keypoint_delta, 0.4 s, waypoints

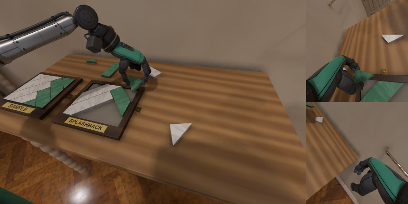R 438 176 202, 0 100 0, -6 0 100, 32, tips 15 24 124, 24 70 126, 6 71 126, -10 40 66, -22 39 60. L -80 281 372, -7 100 -2, -97 -8 -24, 37, tips 15 -21 124, 24 -72 125, 6 -73 125, -10 -42 56, -22 -42 50. Base. Head 17 34. Camera 351, -5 73 69, 100 6 0

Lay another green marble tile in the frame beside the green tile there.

R500500500501501496500501505t500500500i500500500m500500500r500500500l500500500 L475524506517501489481500501t500489498i499506499m500505499r500500500l500500500 B500500500
